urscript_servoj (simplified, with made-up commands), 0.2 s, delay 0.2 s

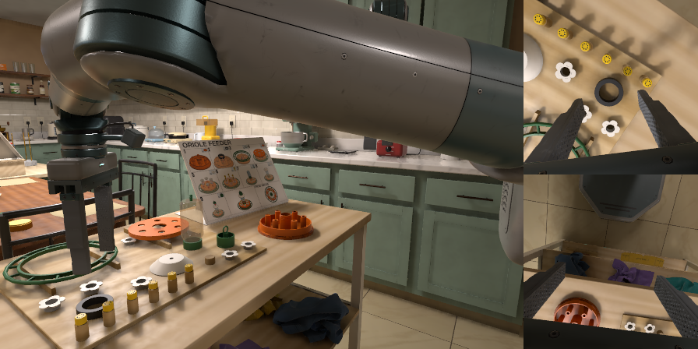R joints 114 18 -73 123 -57 96 -70, 362 -22 1108, 0 0 -100, 0 100 0, 128. L joints 110 50 -115 74 -75 84 -122, 684 458 934, -1 -1 -100, -61 79 0, 77. Torso joints 619. Base. Camera 167 704 1154, 57 -80 -17, -82 -58 0
right: servoj([1.9914, 0.3197, -1.2765, 2.1518, -1.0025, 1.6837, -1.2157])
right: rq_move(0)
left: servoj([1.9154, 0.8702, -2.0109, 1.2956, -1.3076, 1.4685, -2.1232])
left: rq_move(101)
set_torso([0.619])
set_base([0.000, 0.000, 0.0000])

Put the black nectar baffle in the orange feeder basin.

right: servoj([1.9917, 0.3198, -1.2761, 2.1525, -1.0016, 1.6835, -1.2149])
left: servoj([1.8294, 0.8524, -2.0116, 1.2604, -1.3376, 1.3879, -2.1248])
left: rq_move(107)
